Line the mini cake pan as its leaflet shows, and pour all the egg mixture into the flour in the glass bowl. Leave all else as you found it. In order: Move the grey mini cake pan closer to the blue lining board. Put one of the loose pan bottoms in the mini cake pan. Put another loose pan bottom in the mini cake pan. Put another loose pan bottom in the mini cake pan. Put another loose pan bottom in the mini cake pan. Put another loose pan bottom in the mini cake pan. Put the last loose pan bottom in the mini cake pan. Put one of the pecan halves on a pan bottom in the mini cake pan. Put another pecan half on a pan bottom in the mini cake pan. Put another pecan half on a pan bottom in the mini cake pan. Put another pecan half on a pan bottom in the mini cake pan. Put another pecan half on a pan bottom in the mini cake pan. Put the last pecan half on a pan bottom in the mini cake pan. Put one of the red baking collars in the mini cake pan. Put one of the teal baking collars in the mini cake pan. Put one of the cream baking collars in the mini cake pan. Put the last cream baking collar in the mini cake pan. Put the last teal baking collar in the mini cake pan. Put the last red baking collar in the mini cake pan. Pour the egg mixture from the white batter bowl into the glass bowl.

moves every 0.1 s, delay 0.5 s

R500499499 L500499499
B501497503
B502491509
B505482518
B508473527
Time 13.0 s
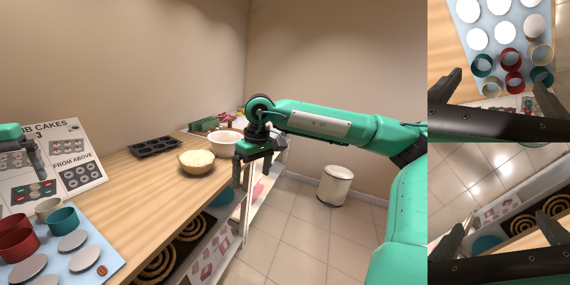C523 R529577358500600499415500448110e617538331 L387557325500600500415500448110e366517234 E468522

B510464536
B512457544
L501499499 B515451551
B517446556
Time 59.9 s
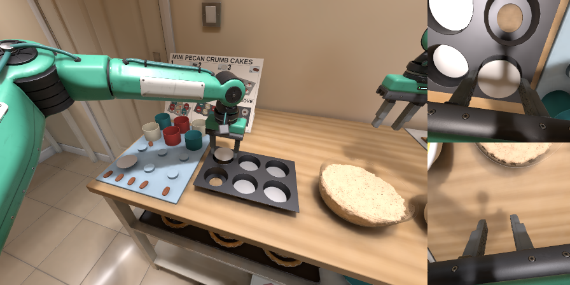C538 R618564347500600500405500531036e653535265 L509594352500600500405500531063e421523322 E499538

hold
hold
L486490499
L471483498500500500503
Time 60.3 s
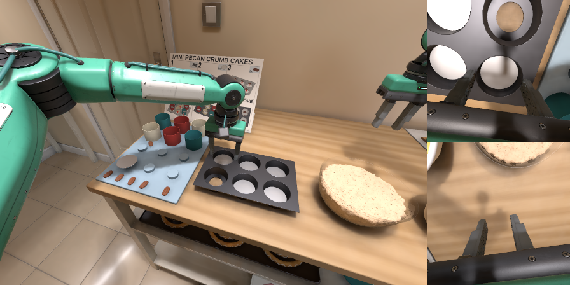C538 R618564347500600500405500531036e653535264 L509595352500600500405500531071e421524322 E499538

L459485497e465494489
L453492497e461497487
L451496498e459501486
L451498498e459504485
L451500497e460504483
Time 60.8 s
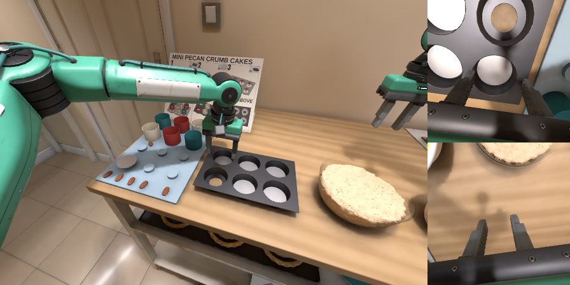C538 R618564347500600500405500531036e652535264 L503591352500600500405500531074e415522321 E499538

L450500497e461505481
L450499497e462506479
L451499497e464507478
L451499498e466507477
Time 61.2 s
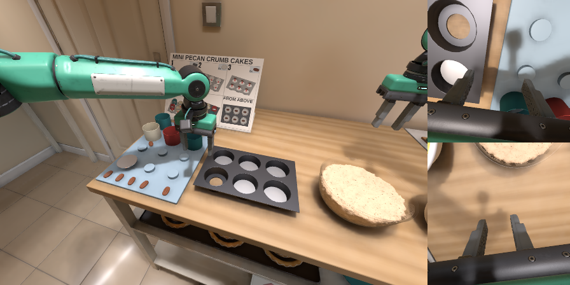C538 R618564347500600500405500531036e653535264 L482589352500600500405500531074e397522314 E499538

L451499498e467509476
L451500497e468511475
L451501497500500500500e471511475
L454502498e474511476
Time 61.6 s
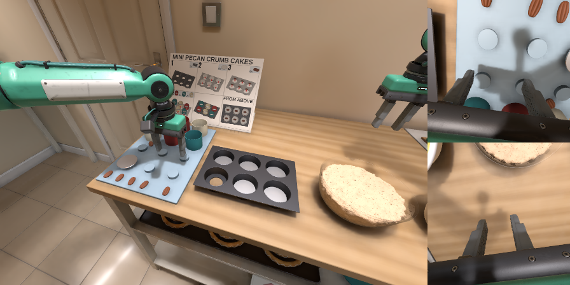C538 R619564347500600500405500531036e653535265 L460589351500600500405500531074e379524304 E499538

L461504498e480509480
L477503498e490506490
L493500499
hold
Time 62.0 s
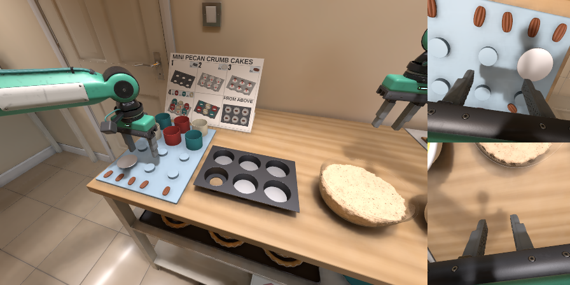C538 R619564347500600500405500531036e653535265 L439590351500600500405500531074e365528293 E499538

hold
L499507500
L499514500
L499516500
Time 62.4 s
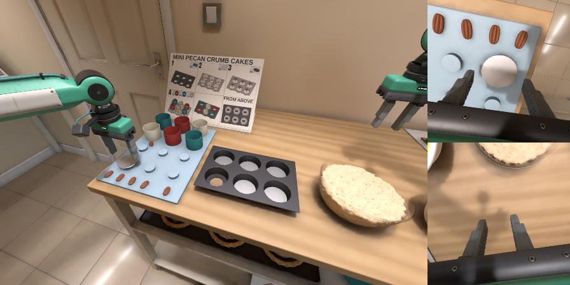C538 R619564347500600500405500531036e653535265 L428591350500600500405500531074e359531287 E499538

L499515500
L500510499
L500505499
L499502499
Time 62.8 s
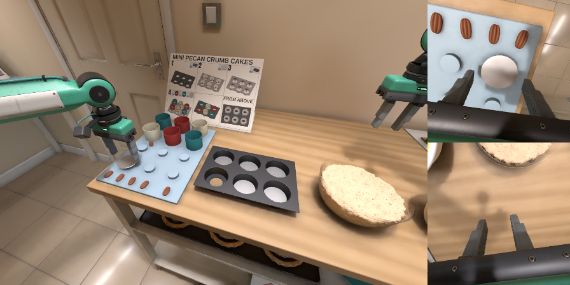C538 R619564347500600500405500531036e653535265 L428594351500600500405500531074e359533287 E499538

hold
hold
L500499499500500500486
hold
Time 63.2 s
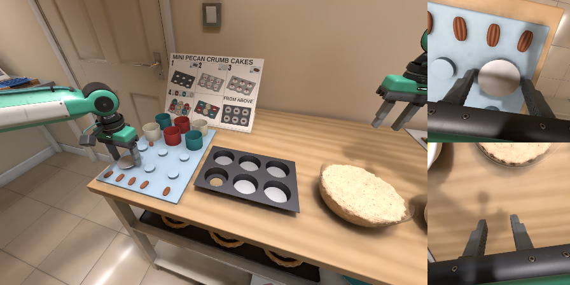C538 R619564347500600500405500531036e653535265 L428599351500600500405500531074e359535288 E499538

hold
hold
L500499499500500500496
hold
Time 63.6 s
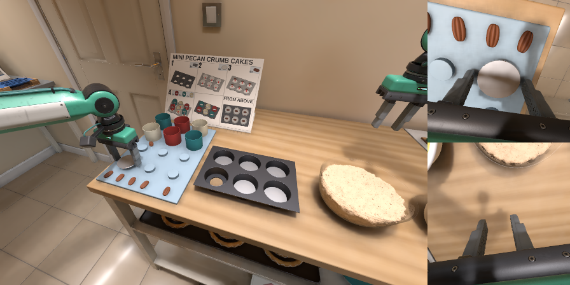C538 R619564347500600500405500531036e653535265 L428599351500600500405500531064e359535288 E499538

hold
L511487496
L525476492e513484509
L539478489e520482516
L548487487e526485522
L552495486e529487525
L552498486e532489526
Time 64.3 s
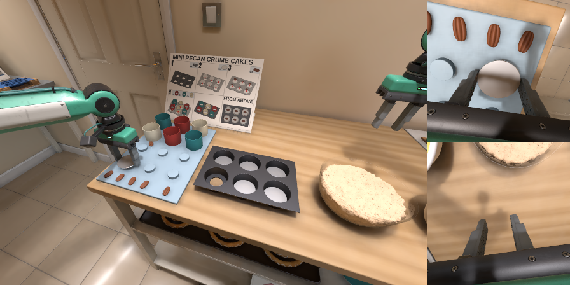C538 R619564347500600500405500531036e653535265 L430597350500600500405500531063e360534289 E499538

L552499486e534491526
L552499486e537489524
L551499486
L552499486
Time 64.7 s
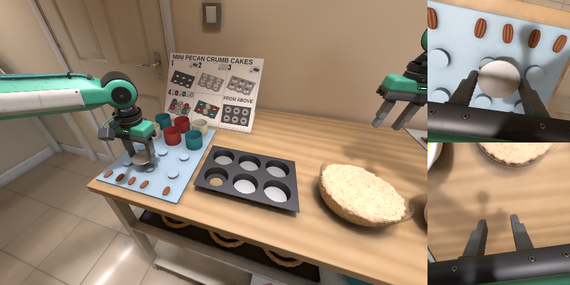C538 R619564347500600500405500531036e653535265 L450591345499600500405499531063e370526297 E499538

L551499486
L550500486e545493518
L548502487e543493515
L541504488
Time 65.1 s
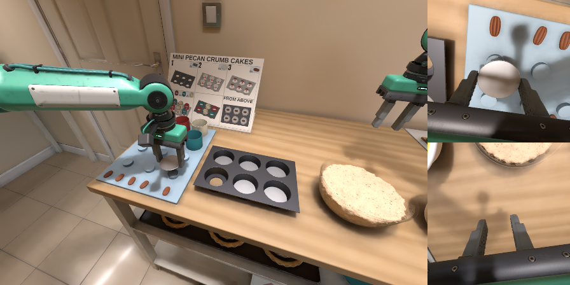C538 R619564347500600500405500531036e653535265 L473591339499600500405499531063e386521308 E499538

L524503493
hold
hold
L498499499
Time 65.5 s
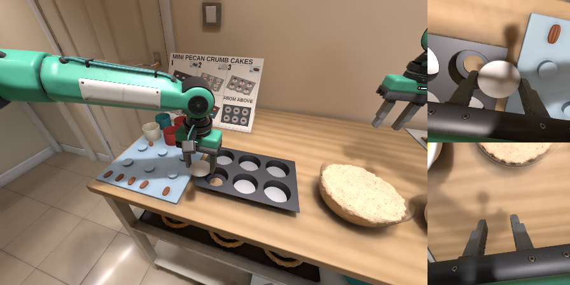C538 R618564347500600500405500531036e653535265 L498592333500600500405500531063e406518316 E499538

hold
L500502499
L499505500
L498505500
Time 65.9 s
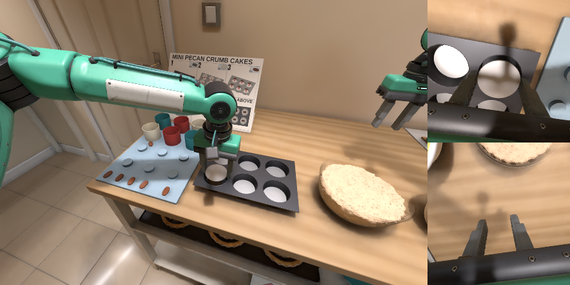C538 R618564347500600500405500531036e653535265 L502592332500600500405500531063e411518318 E499538

L498504500500500500510
L499502499500500500508
hold
hold
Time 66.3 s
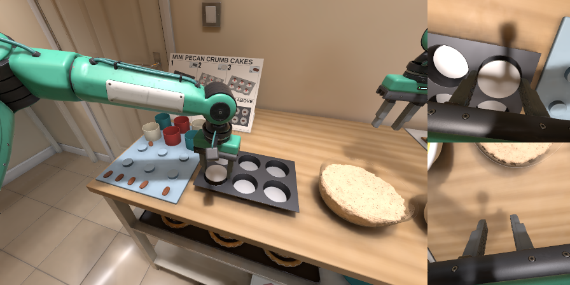C538 R618564347500600500405500531036e653535265 L502594332500600500405500531063e411519318 E499538

hold
hold
L486491496500498500500
L472484492500497500460
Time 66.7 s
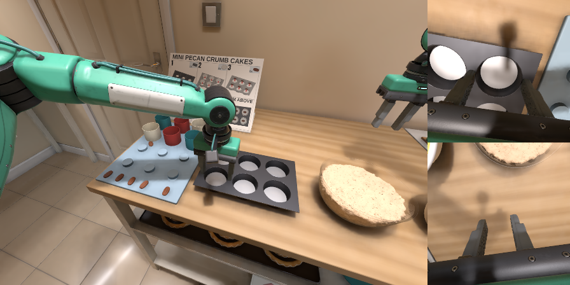C538 R618564347500600500405500531036e653535265 L502595332500600500405500531071e412519318 E499538

L461486488501496500460e464493483
L456493487500496500462e459496480
L454497487500495500500e457501479
L454499487500495500500e457505478
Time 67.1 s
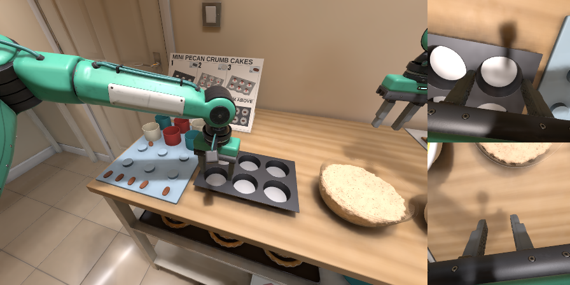C538 R618564347500600500405500531036e652535264 L500594331500600500404500530071e409519317 E499538

L457502487500496500500e461506478
L463505489500496500500e468507480
L478503493
hold
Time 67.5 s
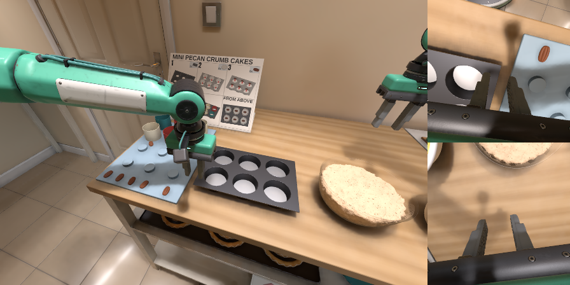C538 R618564347500600500405500531036e653535265 L482590327500600500403500523027e391517309 E499538

hold
hold
L498508499499504501500
L497517498499507501500
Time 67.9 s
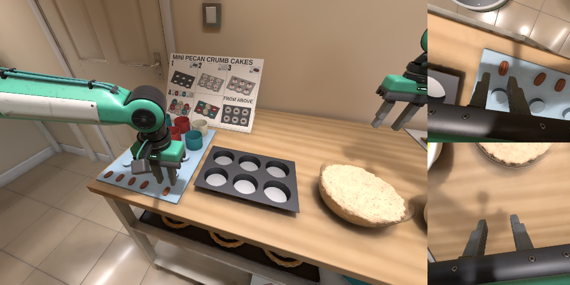C538 R619564347500600500405500531036e653535265 L467591323501600501402501518027e377519300 E499538

L498522499500505500500
L499520499
L499513499
L499505499
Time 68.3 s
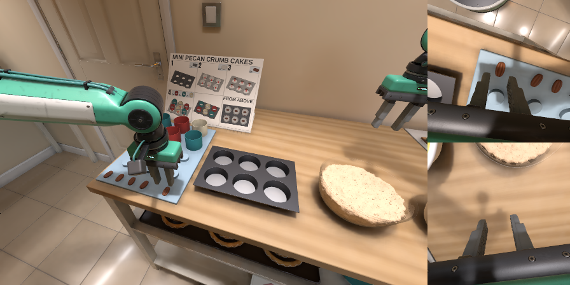C538 R619564347500600500405500531036e653535265 L467593323500600500402500520027e377520301 E499538

hold
hold
L499500499500500500488
hold
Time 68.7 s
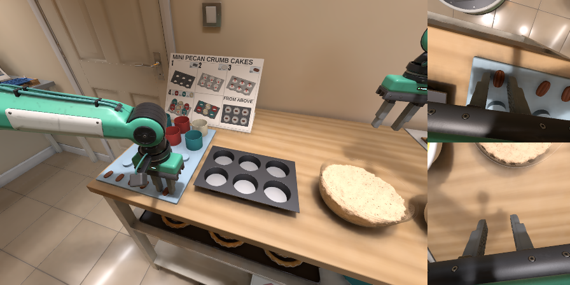C538 R619564347500600500405500531036e653535265 L466601322500600500403500525027e378524303 E499538

hold
L499500499500500500497
hold
hold
hold
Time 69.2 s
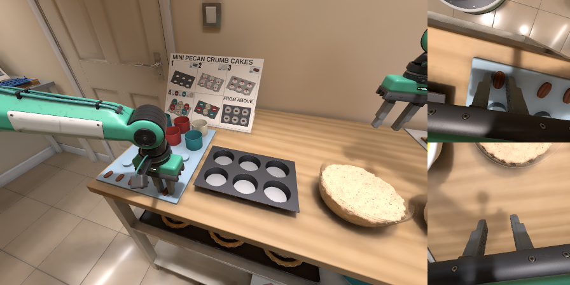C538 R619564347500600500405500531036e653535265 L466601322500600500403500525016e377525303 E499538

hold
L509486501500495500500
L521473503500489500500e521480505
L535474507500482500500e534476512
L545483509500476500500e545480518
L549492510500474500500
L550497510501473500500
L551498510501473500500
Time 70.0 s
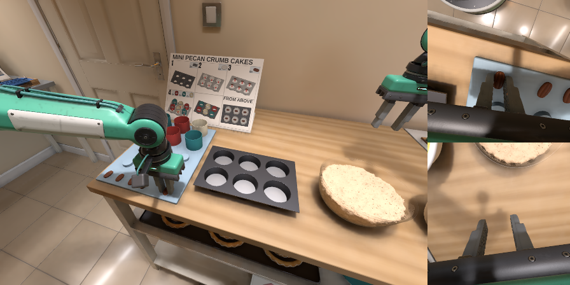C538 R619564347500600500405500531036e653535265 L470597323500600500402500519016e382520304 E499538

L551499509501473499500e554491512
L551499509501473499500e553492509
L550499510501473499500e553495507
L550499511500473499500e553498504
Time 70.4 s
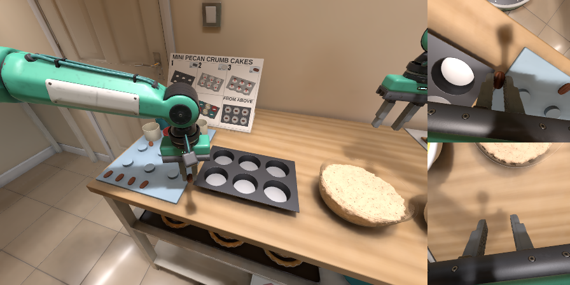C538 R619564347500600500405500531036e653535265 L492591328499600500402499478016e403513312 E499538

L551499510500473499500
L551499510501473500500
L550500510501473500500
L547502509501475499500e550508496
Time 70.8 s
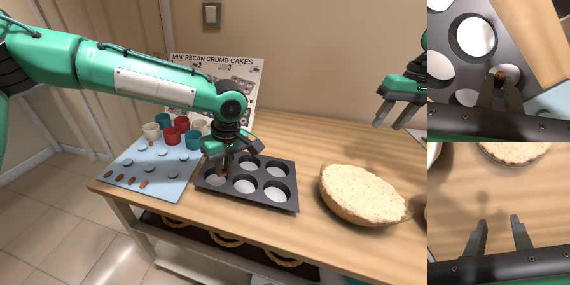C538 R618564347500600500405500531036e653535265 L512591331499600500417499445016e427509316 E499538

L540504508501478499500e543508495
L523502505501487499500
hold
hold
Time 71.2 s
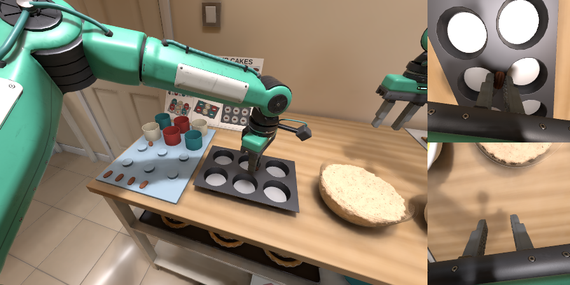C538 R618564347500600500405500531036e652535265 L535591336499600499446499416016e450510316 E499538

hold
hold
hold
L499507500
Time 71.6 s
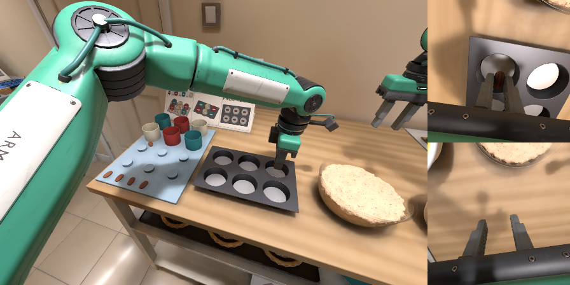C538 R618564347500600500405500531036e652535265 L549593339499600499470499405016e462512314 E499538

L498515500
L498520499500501500500
L499519499
L499513499
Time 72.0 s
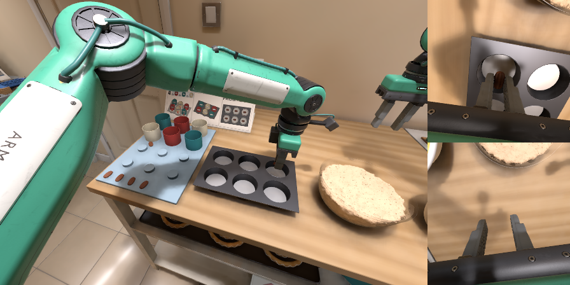C538 R618564347500600500405500531036e652535265 L549593339500600500470500405016e462512314 E499538

L499506499500500500508
hold
hold
hold
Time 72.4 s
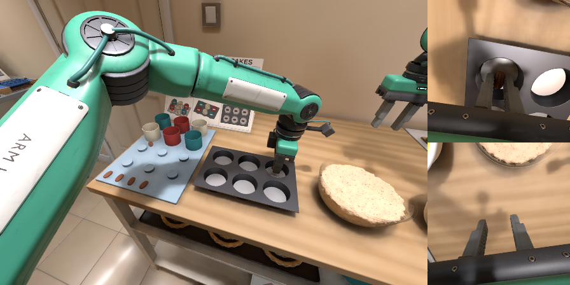C538 R618564347500600500405500531036e652535265 L549600339500600500469500405016e462516316 E499538

hold
hold
L497482499501501500500e498492496
L492466498501504500500e491483493
